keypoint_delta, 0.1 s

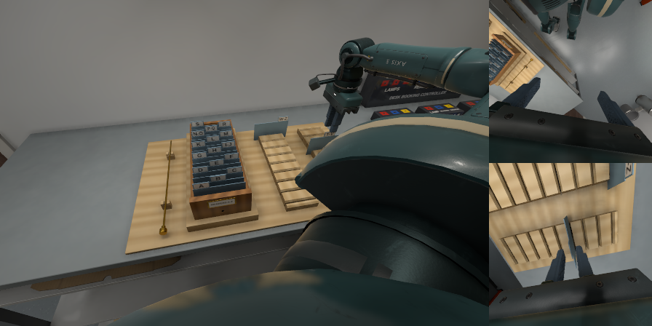R 270 371 547, 0 100 1, -19 -1 98, 22. L -318 -15 -8, 0 100 0, -69 0 -72, 110. Base. Head -46 44. Camera 497, 0 70 72, 100 0 0

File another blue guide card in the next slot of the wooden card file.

R499506502501500498501500498 B500500500
